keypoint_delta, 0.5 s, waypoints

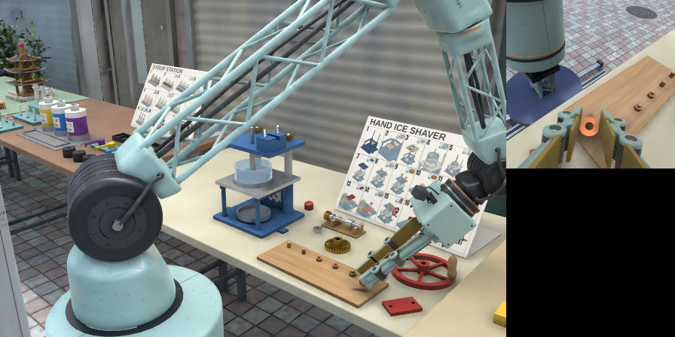R 242 630 1034, -70 71 4, 6 0 100, 29. Base. Camera 686, -1 35 94, 100 3 0

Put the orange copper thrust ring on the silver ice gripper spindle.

R423377596497500539513501525 B500500500
